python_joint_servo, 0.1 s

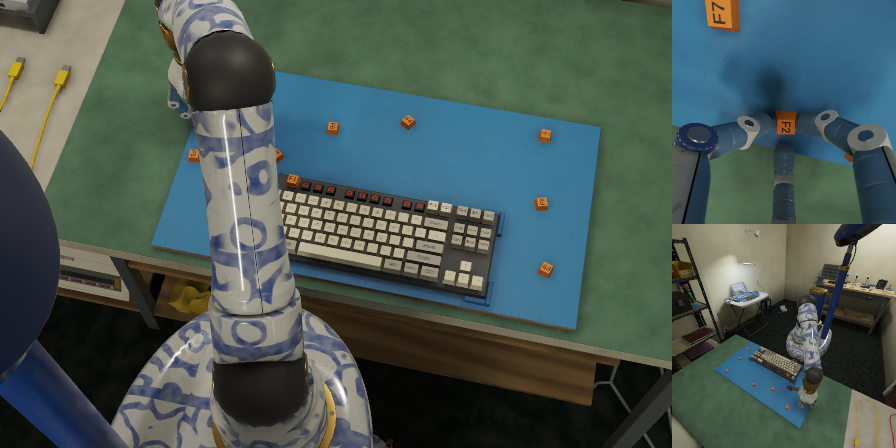R joints -15 40 15 92 -13 49 -131, 515 225 885, 0 0 -100, -97 23 0, 24, tips 0 -20 147, 17 10 146, -17 10 147. Torso joints 524. Base. Camera -254 -189 2132, 44 13 -89, 22 -97 -3
arm.servo_j([-0.266, 0.698, 0.269, 1.610, -0.221, 0.863, -2.289])
arm.gripper.move(0.024)
arm.move_thumb(0.000, -0.020, 0.147)
arm.move_index(0.017, 0.010, 0.146)
arm.move_middle(-0.017, 0.010, 0.147)
torso.move(0.524)
base.move(0.000, 0.000, 0.000)

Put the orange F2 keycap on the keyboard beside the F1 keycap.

arm.servo_j([-0.265, 0.698, 0.269, 1.614, -0.221, 0.858, -2.288])
arm.move_thumb(0.000, -0.021, 0.147)
